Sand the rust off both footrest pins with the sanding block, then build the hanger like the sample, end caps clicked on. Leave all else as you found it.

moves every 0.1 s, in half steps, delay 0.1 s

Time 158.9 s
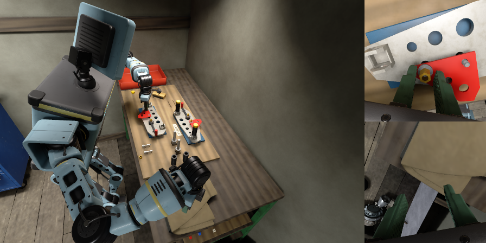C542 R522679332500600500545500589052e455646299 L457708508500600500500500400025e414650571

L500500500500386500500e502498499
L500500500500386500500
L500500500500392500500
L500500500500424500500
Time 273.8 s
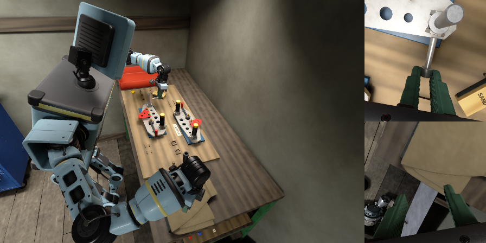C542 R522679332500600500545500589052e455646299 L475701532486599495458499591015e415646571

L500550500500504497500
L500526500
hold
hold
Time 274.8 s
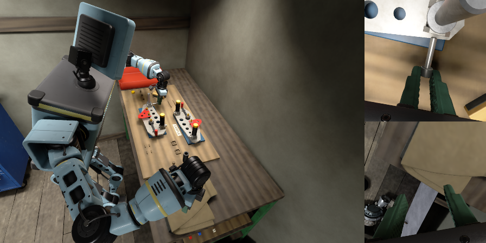C542 R522679332500600500545500589052e455646299 L475714532487599496464499593015e415649571

L490500497
L493500498
hold
hold
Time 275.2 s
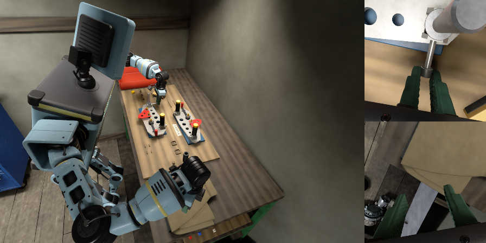C542 R522679332500600500545500589052e455646299 L473714531487599496464499593015e414649571

hold
L493500498
L489500496
L482500493
L478500491
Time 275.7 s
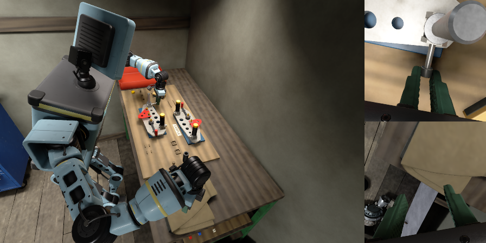C542 R522679332500600500545500589052e455646299 L472714531487599496464499593015e413649571

L477500490
L478500491
L481500492
L485500494
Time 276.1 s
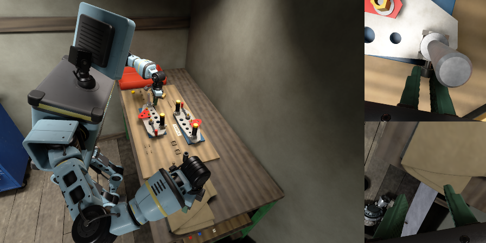C542 R522679332500600500545500589052e455646299 L468714529487599496464499593015e410648572

L489500496
L492500496
hold
hold
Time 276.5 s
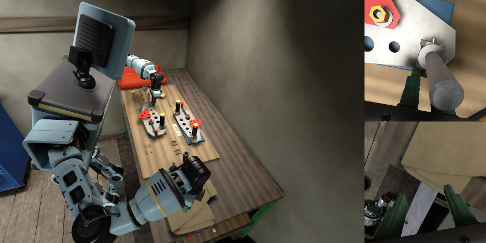C542 R522679332500600500545500589052e455646299 L465714528488599496464499593015e408648572

hold
L497500500
L497500500500500503516
hold
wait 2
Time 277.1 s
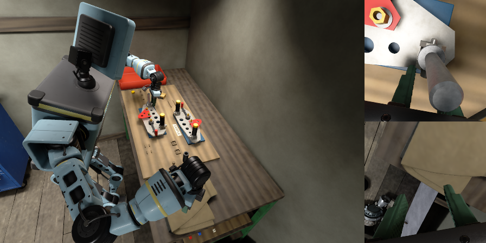C542 R522679332500600500545500589052e455646299 L465714528487599496464499593027e408648572

hold
hold
L500476500500500497522
L500450497502504496500
L500428493502510493500
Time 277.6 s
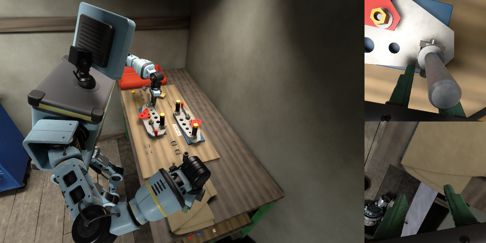C542 R522679332500600500545500589052e455646299 L465713528486599496464499593031e408648573

L500414487503514490500
L498408484504516489500
L497410482504516489500
L498428484503512490500
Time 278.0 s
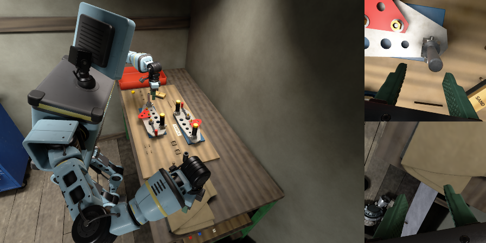C542 R522679332500600500545500589052e455646299 L465693525494600499473499596053e407645573

L499448488502508493500
L500470493500506497500
L500488497
hold
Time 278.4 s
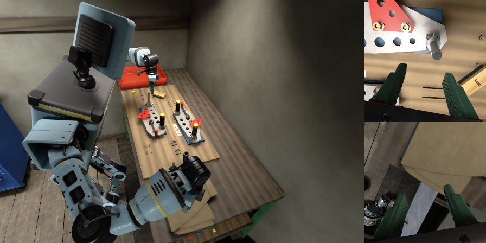C542 R522679332500600500545500589052e455646299 L465681522500600501480499598053e408642572

hold
L500500500 B500501501
B499506505
B497512511
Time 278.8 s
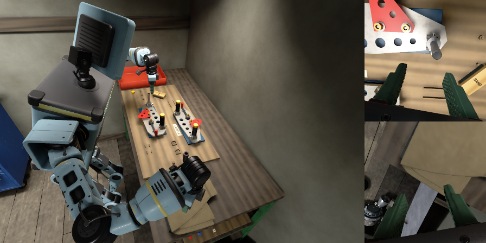C542 R522680332500600501545500589052e455646299 L464681523499600501480499598053e408642573

B496517517
B495522521
L500500503 B493527525
B492530529
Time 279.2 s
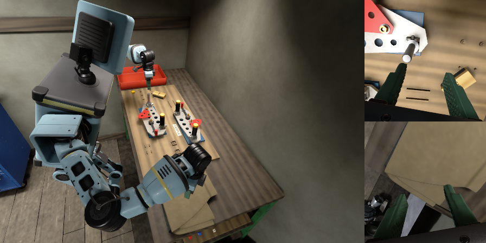C542 R524680348500600501540500592052e459646309 L456681535499600501475499597053e399642580

B492533531
B492534532
B491534533
B491533532
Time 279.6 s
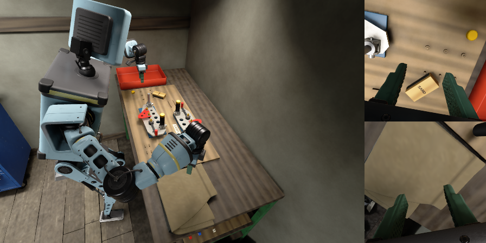C542 R526679377500600500531500595052e465646331 L440681556499600501465499594053e380642595

B492532530
B493529528
B494526525
B495521521
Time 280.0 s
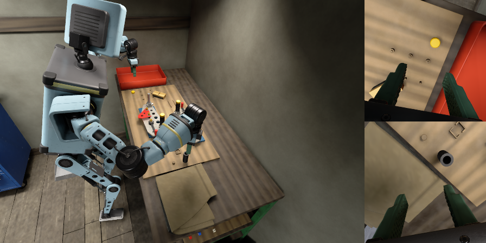C542 R525679400500600500523500597052e469646352 L425681572499600500458499591053e359642607

B496516516
B497510510
B499505504
hold
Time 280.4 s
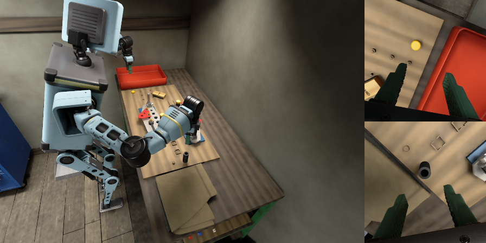C542 R524679415500600500518500598052e470646364 L414681582499600500453499588053e347642613

hold
hold
hold
hold
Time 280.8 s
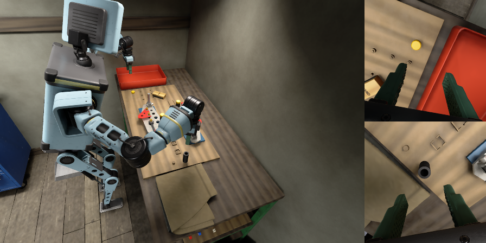C542 R524680415500600500518500598052e470646364 L415681581499600501453499588053e347642613

hold
hold
R499524498500494500500
R497552500500488500500
R499576498500484500500
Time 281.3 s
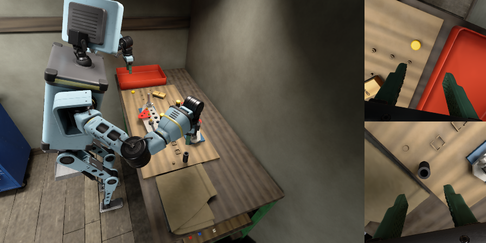C542 R524681415500600500516500599052e470646364 L415681581499600501453499588053e347642613

R498586497500482500500
R498576497500484500500
R499556498500488500500
R500532500
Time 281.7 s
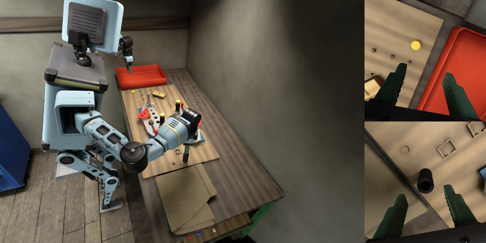C542 R524699415500600500504500600052e468652362 L415681581499600501453499588053e347642613

R500514500502498499500
hold
R500500500500500500500
hold
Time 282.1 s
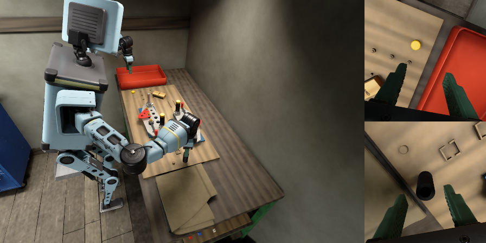C542 R524703414500600500500500600052e467654362 L415681581499600501453499588053e347642613

hold
R503508500
R507516500
R504528499
R500536500
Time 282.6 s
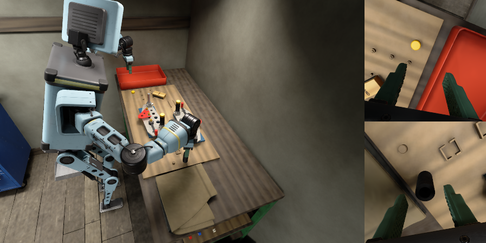C542 R524705414500600500501500600052e468654362 L415681581499600501453499588053e347642613

R500538500
R500536500
R500530500
R500520500
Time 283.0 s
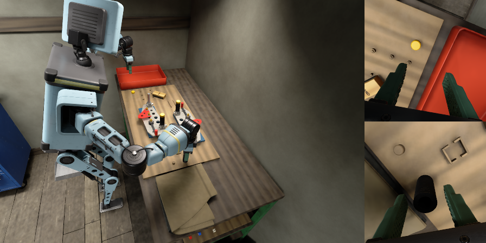C542 R524713414500600500501500600052e467657362 L415681581499600501453499588053e347642613

hold
R500502500
R500500500500500500460
R500500500500500500460
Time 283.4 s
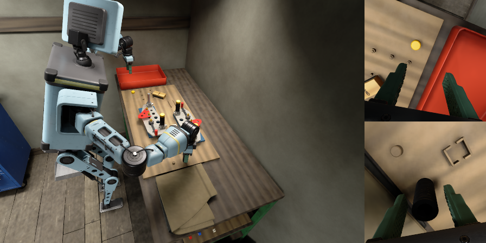C542 R524716414500600500501500600052e467658362 L415681581499600501453499588053e347642613

R500500500500500500460
R500500500500500500469
hold
hold
R500472500
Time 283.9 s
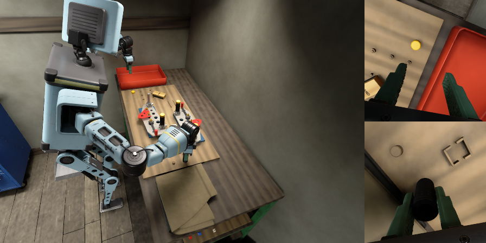C542 R524716414500600500501500600029e467658362 L415681581499600501453499588053e347642613

R501442502
R498418507
R489406516e508464504
R481404532
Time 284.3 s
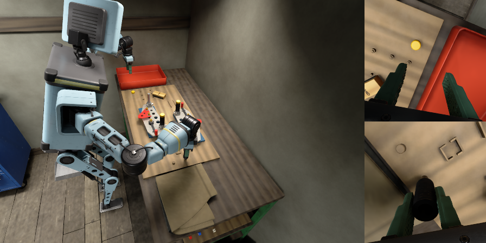C542 R524705415500600500501500600029e468655362 L415681581499600501453499588053e347642613

R471414547
R462428562
R459438572
R455452580
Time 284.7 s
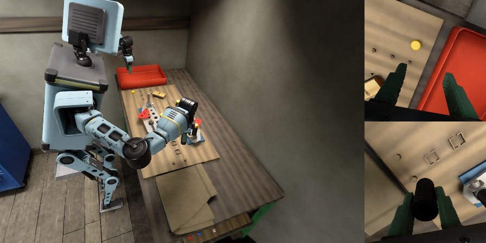C542 R518685425500600500500500600029e471648366 L415681581499600501453499588053e347643613

R450464583e525470546
R448472587e524462547
R447478588e522464549
R445488590e524474557
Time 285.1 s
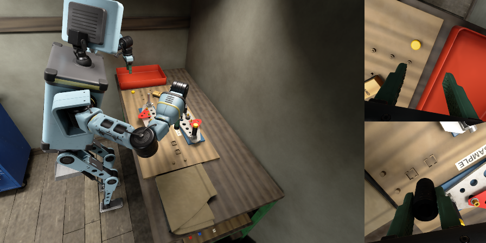C542 R508676444500600500501500600029e477642376 L415680581499600501453499588053e347642613

R448490590e524480567
R448496590
R446496591
R447498588
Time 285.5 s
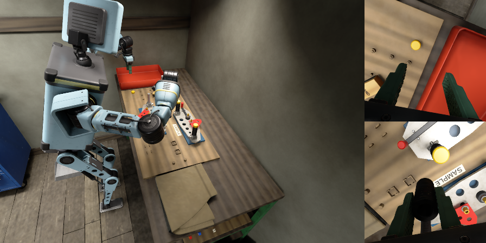C542 R497674461500600500501500600029e482638390 L415681581499600501453499588053e347642613

R447500588
R448502590
R446502591e502488589
R446500591e496486591
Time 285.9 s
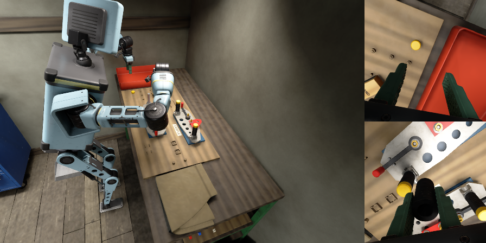C542 R484674484500600500501500600029e485636409 L415681581499600501453499588053e347642613

R448500590e491488590
R447500588
R447500588
R448502590
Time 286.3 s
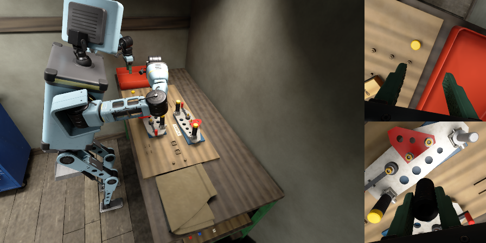C542 R472674504500600500501500600029e483634429 L415681581499600501453499588053e347642613

R450504586500500500500
R461512565
R476518541
R487514520
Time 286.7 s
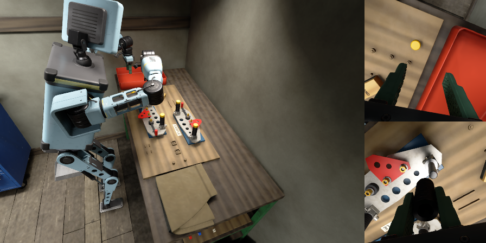C542 R461675522500600499501501600029e476633448 L415681582499600501453499588053e347642613

R496506508
R500500503
hold
hold
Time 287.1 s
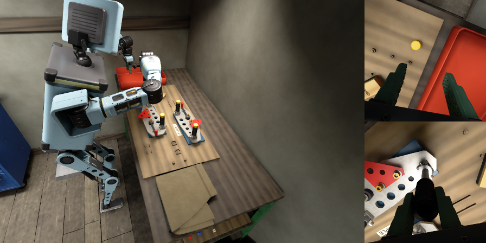C542 R460677525500600500501500600029e475634451 L415681581499600501453499588053e347642613

hold
R500506500
R500514500
R500516500
R500514500
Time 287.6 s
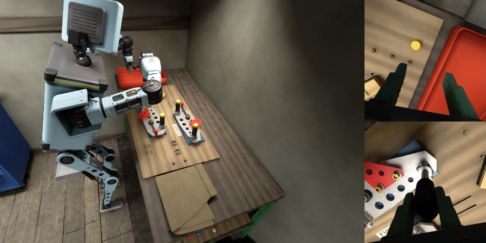C542 R460679525500600500501500600029e475635451 L415681581499600501453499588053e347642613

R500510500
hold
hold
R502512499
R502522499
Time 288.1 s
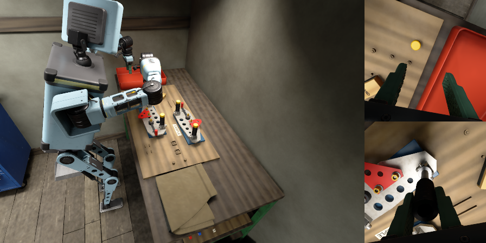C542 R460680525500600500501500600029e475636450 L415681581499600501453499588053e347642613

R500538500
R500554500
R502566499
R502568499
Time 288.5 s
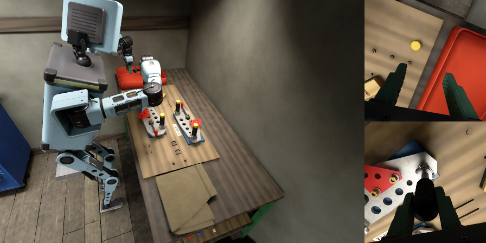C542 R460686525500600500501500600029e476639450 L415681581499600501453499588053e347642613

R500566500
R500562500
R500552500
R500540500
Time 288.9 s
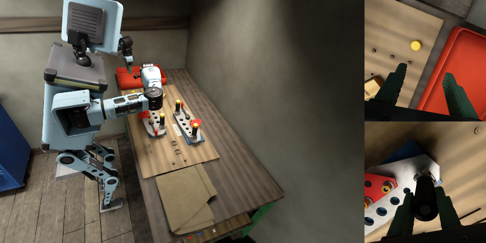C542 R460696525500600500501500600029e476645450 L415681581499600501453499588053e347642613

hold
R502528499
hold
hold
R500516500
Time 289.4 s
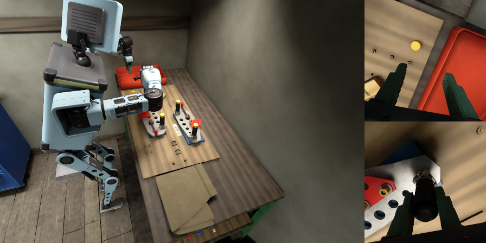C542 R460699525500600500501500600029e476646450 L414681581499600501453499588053e347642613

R500506500
R500502500
R502502499500500500513
hold
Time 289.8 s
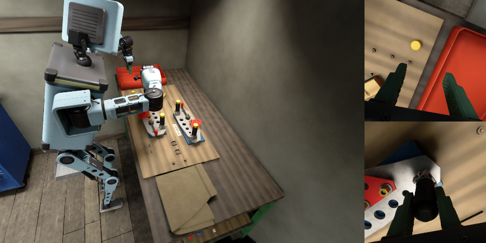C542 R460699525500600500501500600029e476646450 L415681581499600501453499588053e347642613

R500502500
hold
hold
hold
R500472500 L502524496
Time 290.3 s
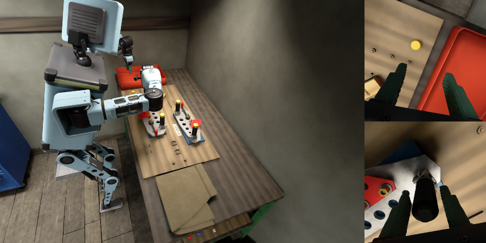C542 R460699525500600500501500600042e476646450 L415681581499600501453499588053e347642613

R502442499 L506550491
R502418496 L509572488
R507410487 L511586484
R522422460 L511592484
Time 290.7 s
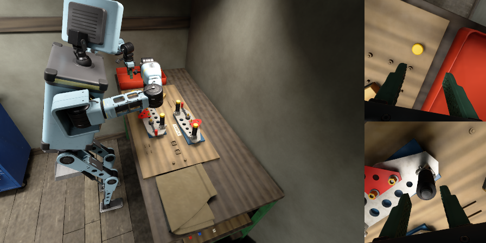C542 R460685524500600500501500600042e476640450 L416693579499600501453499588053e347644613

R539448432 L511590484
R548478415 L507574487
R552498407 L505552494
R551508406 L503530498
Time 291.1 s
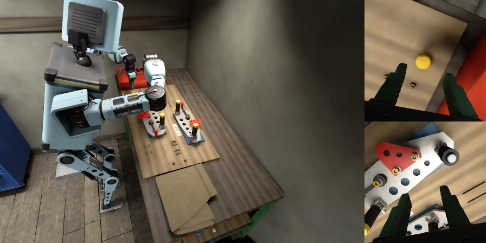C542 R469675509500600500501500600042e481634437 L418711576499600501454499589053e351649613

R552510407 L500512500
R552510407e509506403 L500504500
R554510406
R552510407 L500500500
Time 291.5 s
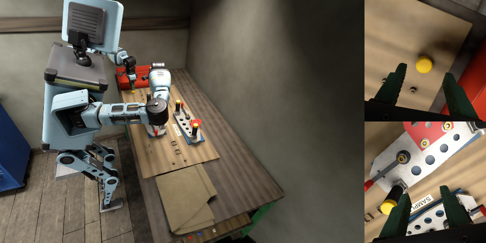C542 R481677488500600500500500600042e485637415 L418713576499600501454499589053e351651613

R550512411
R541510426
R530508444
R519504468
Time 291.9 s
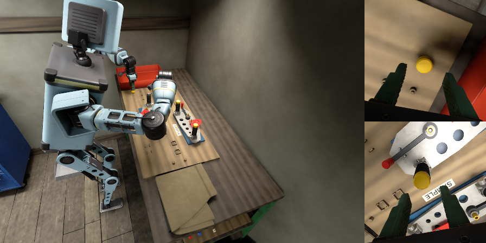C542 R491679470500600500500500600042e483640396 L418713576499600501454499589053e351651613

R509500488
R503500498
hold
hold
L503510500
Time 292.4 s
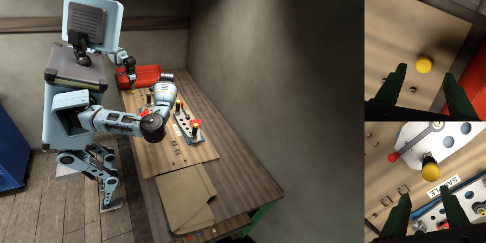C542 R492680467500600500500500600042e482640392 L418713576499600501453499589053e351651613

L506522501
L503534500
L500540500
L500536500500500497500
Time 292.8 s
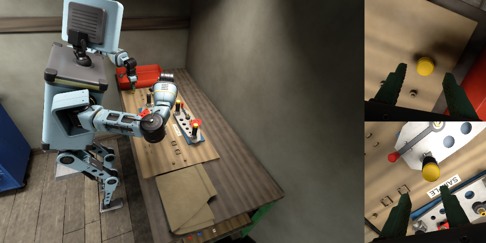C542 R492680467500600500501500600042e482640392 L419718576499600501454499589053e352652613

L500526500
L500512500500500500500
L500504500
hold
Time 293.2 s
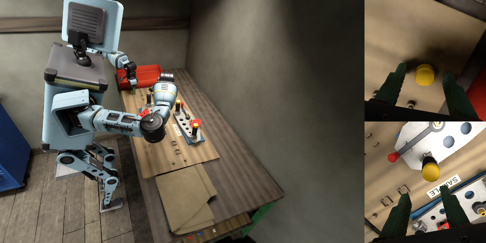C542 R492680467500600500501500600042e482640392 L419724576500600501454499589053e353654613

L500500500500500500460
L500500500500500500460
L500500500500500500460
L500500500500500500470
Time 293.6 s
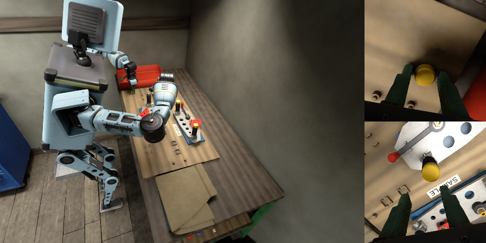C542 R492680467500600500501500600042e482640392 L419724576500600501454499589030e353654613

hold
hold
L502474496e501488502
L507446490e507480502
L521430474
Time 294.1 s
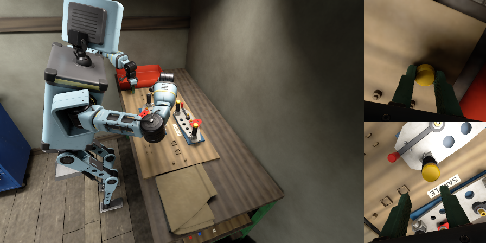C542 R492680467500600500501500600042e482640392 L419722576500600501454499589027e353653613

L533424457
L545430443
L552440433
L555450428e603484484
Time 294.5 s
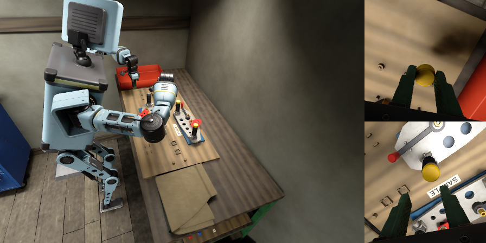C542 R492680467500600500501500600042e482640392 L426706568500600501453499588027e364650613

L557456426e603480477
L559460425
L559460425
L559462422
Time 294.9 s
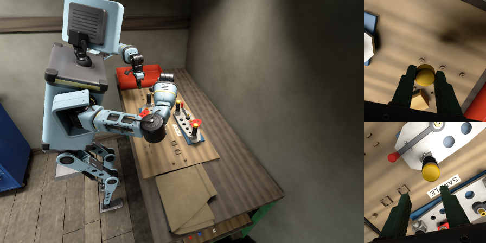C542 R492680467500600500501500600042e482640392 L437696553500600501453499588027e387646608

L559462422
L557466424
L555470430e570476444
L542484446
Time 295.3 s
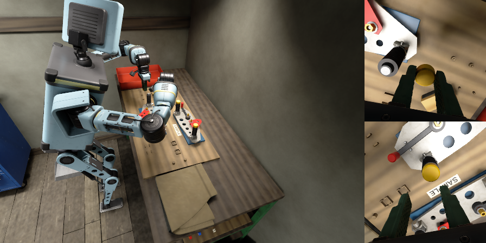C542 R492680467500600500501500600042e482640392 L452687534500600502453499588027e408642596

L526498465
L514504482
L507502492
hold
